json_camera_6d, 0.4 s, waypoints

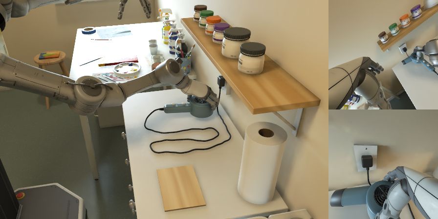R 166 -37 1303, 22 51 83, 91 20 -36, 94, tips 9 -9 133, 25 98 135, 6 102 135, -11 101 131. L -131 -405 1320, 3 84 54, -98 12 -14, 104, tips 9 10 133, 25 -112 135, 7 -113 135, -11 -113 131. Camera 1553, -3 -84 -54
{"right": {"position": [0.166, -0.037, 1.303], "rotation": [0.346, -0.840, 0.419, 0.911, 0.195, -0.362], "gripper": 0.094, "thumb": [0.009, -0.009, 0.133], "index": [0.025, 0.098, 0.135], "middle": [0.006, 0.102, 0.135], "ring": [-0.011, 0.101, 0.131]}, "left": {"position": [-0.131, -0.405, 1.320], "rotation": [0.182, 0.527, -0.830, -0.983, 0.121, -0.139], "gripper": 0.104, "thumb": [0.009, 0.010, 0.133], "index": [0.025, -0.112, 0.135], "middle": [0.007, -0.113, 0.135], "ring": [-0.011, -0.113, 0.131]}}

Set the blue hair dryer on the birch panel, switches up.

{"right": {"position": [0.115, -0.060, 1.246], "rotation": [0.402, -0.827, 0.393, 0.882, 0.234, -0.410], "gripper": 0.079, "thumb": [0.009, 0.042, 0.134], "index": [0.023, 0.067, 0.132], "middle": [0.006, 0.083, 0.133], "ring": [-0.011, 0.092, 0.132]}, "left": {"position": [-0.132, -0.405, 1.319], "rotation": [0.183, 0.528, -0.829, -0.983, 0.122, -0.139], "gripper": 0.104, "thumb": [0.009, 0.010, 0.133], "index": [0.025, -0.112, 0.135], "middle": [0.007, -0.113, 0.135], "ring": [-0.011, -0.113, 0.131]}}
